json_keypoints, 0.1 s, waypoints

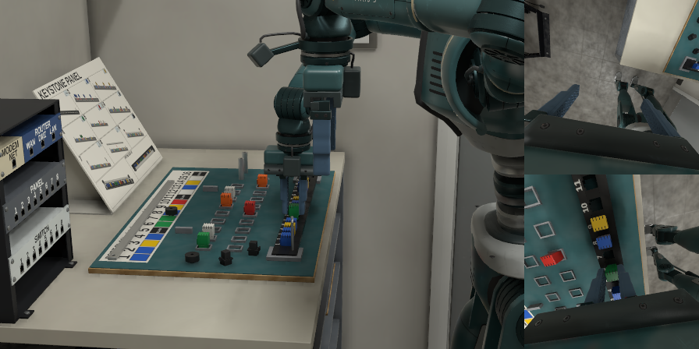R 387 -194 928, 1 0 -100, -100 0 -1, 21. L 292 297 1180, 0 0 -100, 0 -100 0, 110. Base. Camera 216 1381 1487, 14 -95 -30, -99 -14 -2
{"right": {"points": [386.3, -194.4, 1048.3, 408.1, -194.2, 928.5, 366.7, -194.3, 928.1]}, "left": {"points": [292.0, 297.3, 1300.5, 292.2, 232.3, 1180.5, 292.0, 362.3, 1180.5]}, "base": [0.0, 0.0, 0.000]}

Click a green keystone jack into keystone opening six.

{"right": {"points": [386.8, -194.1, 1029.0, 398.0, -194.2, 909.1, 377.6, -194.4, 909.0]}, "base": [0.0, -0.4, 0.000]}
